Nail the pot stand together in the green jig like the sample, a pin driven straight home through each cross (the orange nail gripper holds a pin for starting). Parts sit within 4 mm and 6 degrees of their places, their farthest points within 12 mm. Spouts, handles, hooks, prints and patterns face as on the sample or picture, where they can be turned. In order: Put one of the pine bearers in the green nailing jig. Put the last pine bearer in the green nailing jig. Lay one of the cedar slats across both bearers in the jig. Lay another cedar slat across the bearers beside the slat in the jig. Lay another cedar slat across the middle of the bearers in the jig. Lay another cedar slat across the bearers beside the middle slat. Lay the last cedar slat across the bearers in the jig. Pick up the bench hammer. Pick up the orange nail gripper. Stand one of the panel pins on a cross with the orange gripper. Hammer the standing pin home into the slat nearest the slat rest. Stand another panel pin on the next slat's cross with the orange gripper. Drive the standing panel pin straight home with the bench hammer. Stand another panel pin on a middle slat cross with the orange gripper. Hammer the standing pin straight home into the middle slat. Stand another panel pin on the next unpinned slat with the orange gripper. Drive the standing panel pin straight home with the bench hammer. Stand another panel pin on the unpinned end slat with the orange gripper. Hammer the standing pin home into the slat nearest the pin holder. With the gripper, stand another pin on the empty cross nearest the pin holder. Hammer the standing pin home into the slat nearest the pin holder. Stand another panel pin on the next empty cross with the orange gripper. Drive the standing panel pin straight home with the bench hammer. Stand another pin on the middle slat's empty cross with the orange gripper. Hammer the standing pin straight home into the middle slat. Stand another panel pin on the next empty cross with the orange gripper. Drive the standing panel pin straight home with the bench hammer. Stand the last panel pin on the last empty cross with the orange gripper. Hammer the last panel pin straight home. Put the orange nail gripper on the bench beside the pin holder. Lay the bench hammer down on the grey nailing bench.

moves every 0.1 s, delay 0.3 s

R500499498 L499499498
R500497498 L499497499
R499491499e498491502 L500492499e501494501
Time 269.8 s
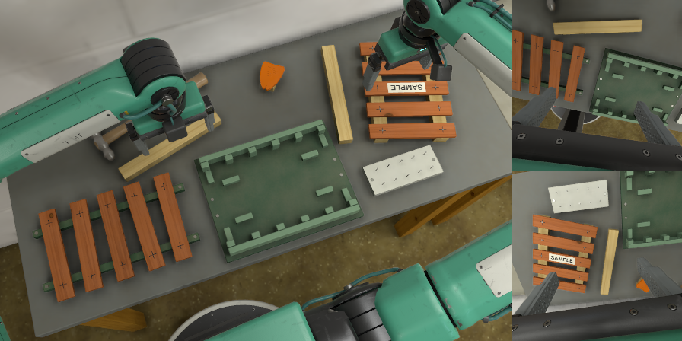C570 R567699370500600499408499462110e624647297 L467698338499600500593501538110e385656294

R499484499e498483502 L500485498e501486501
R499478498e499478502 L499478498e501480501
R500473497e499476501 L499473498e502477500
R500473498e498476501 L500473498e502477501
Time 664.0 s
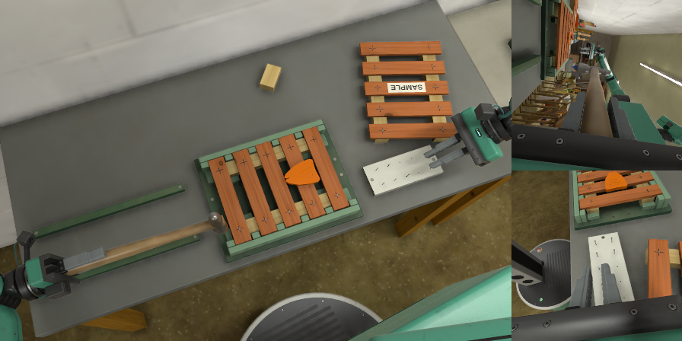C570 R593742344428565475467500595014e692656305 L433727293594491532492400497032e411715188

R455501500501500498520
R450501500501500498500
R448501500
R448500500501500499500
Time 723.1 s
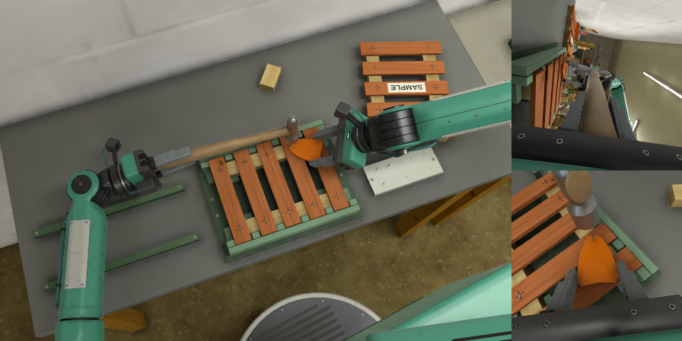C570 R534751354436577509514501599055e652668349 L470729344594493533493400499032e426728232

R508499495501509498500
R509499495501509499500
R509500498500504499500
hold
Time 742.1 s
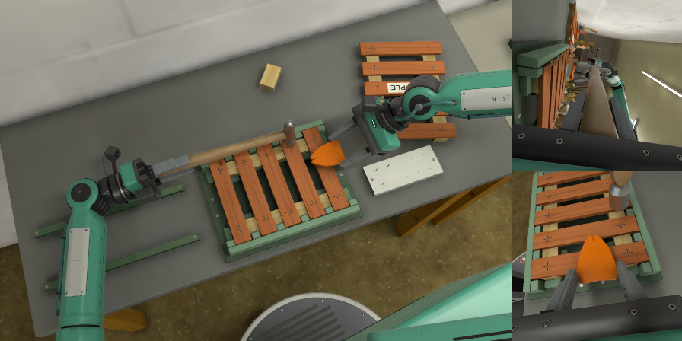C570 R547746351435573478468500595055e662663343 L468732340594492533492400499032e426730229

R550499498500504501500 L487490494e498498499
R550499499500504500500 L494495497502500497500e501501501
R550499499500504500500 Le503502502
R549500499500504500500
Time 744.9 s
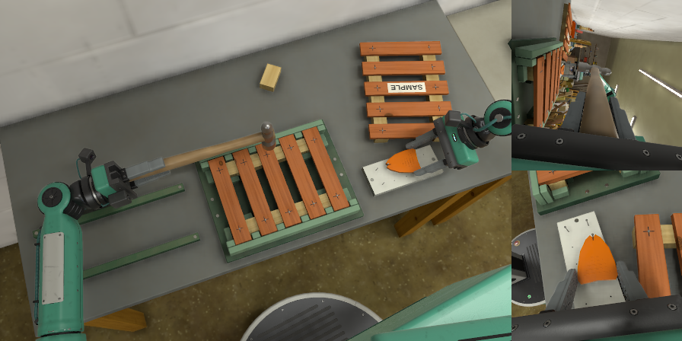C570 R589757350437577489482499598055e686658315 L458726337594490532491400498032e421726226

R503500498500500504500
R502499500
R500499502
R498499502
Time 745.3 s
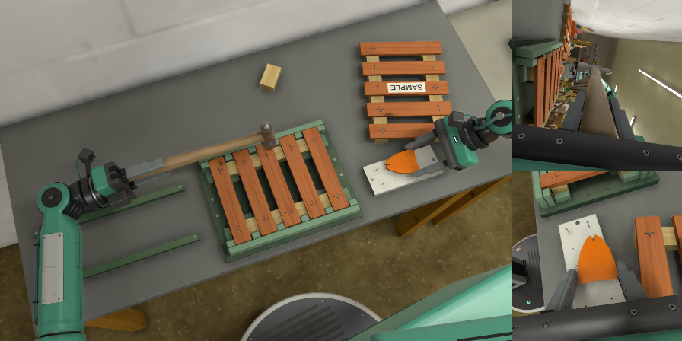C570 R589757350432572488481499598055e686658315 L457726336594490532490400498032e421726226

R496498501500500499500
R496498498
R498499496
R501499496
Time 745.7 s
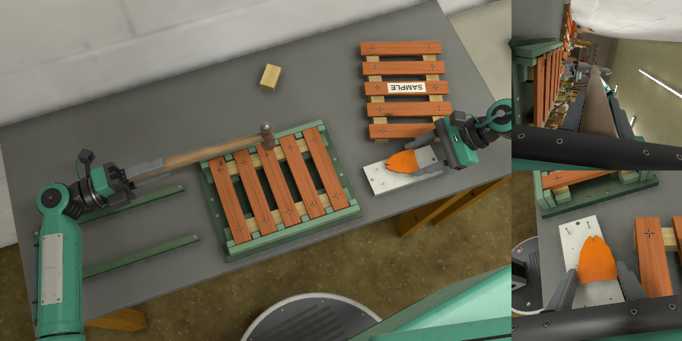C570 R589757350431571487480499598055e686658316 L457726336594490532491400498032e421726226

R503499498500500502500
R504499499
R504499500
R504499501
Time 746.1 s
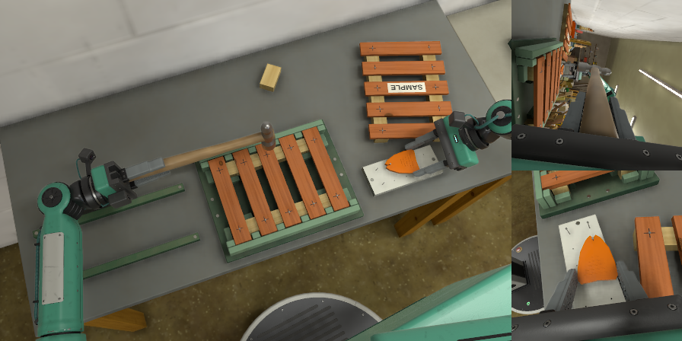C570 R589757350431572488481499598055e686658316 L457726336594490532491400498032e421726226

hold
hold
R502499500
R500497500
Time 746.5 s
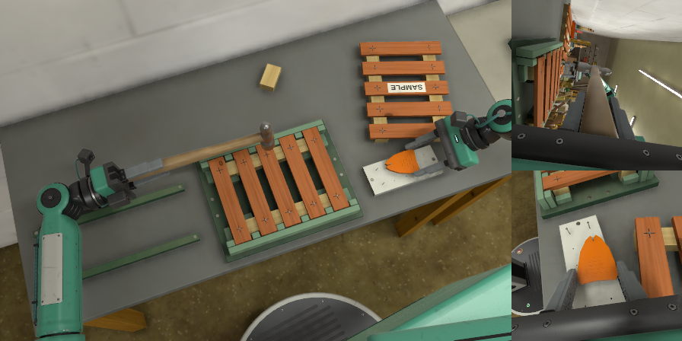C570 R589757350430570487481499598055e686658316 L457726336594490532490400498032e421726226

R500492500
R500484500
R499475499
R495471499
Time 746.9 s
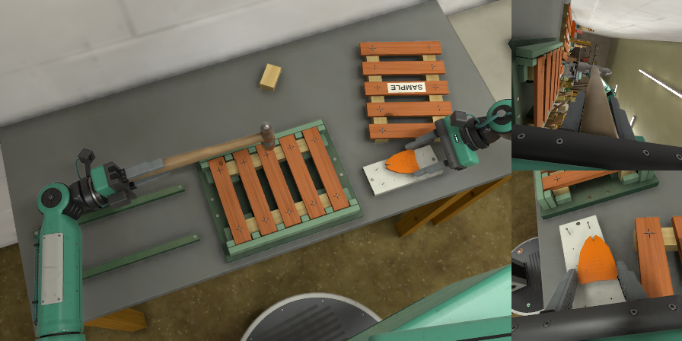C570 R589757350430571487481499598055e686658316 L457726336594490532491400498032e421726226

R478478502500499500500
R460488505500497500500
R449496507500496500500e473510543
R446499508500496500500
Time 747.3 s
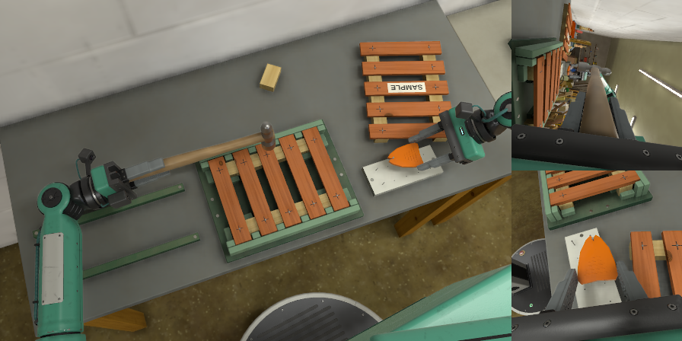C570 R587747350431571487481499598055e689656311 L457726336594490532491400498032e421726226

R446498508501496500500 L500497499
R447499506500497500500
R447498506500497500500
R447498507501496500500
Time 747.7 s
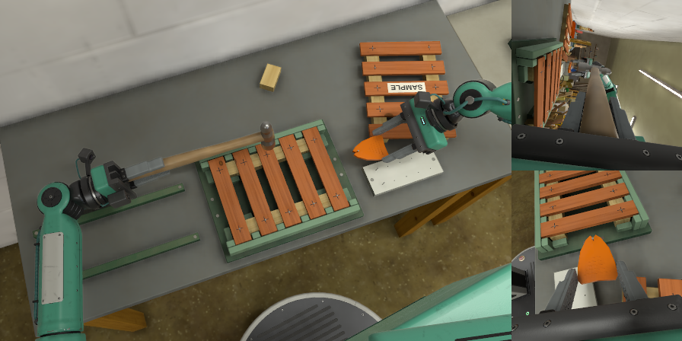C570 R566746354432571483475499597055e679660326 L457726337594490532491400498032e421726226

R448498507501496500500
R451499506500497500500e454504531
R461499505500498500500
R473499503501498500500
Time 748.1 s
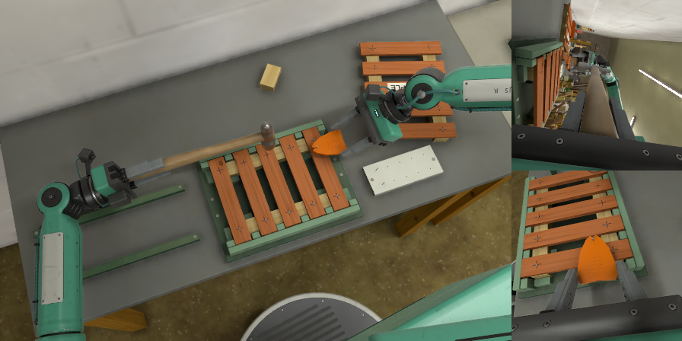C570 R543746357433571479469499595055e662663343 L457726337594490532491400498032e421726226

R486498501
R496498499500500501500
hold
hold
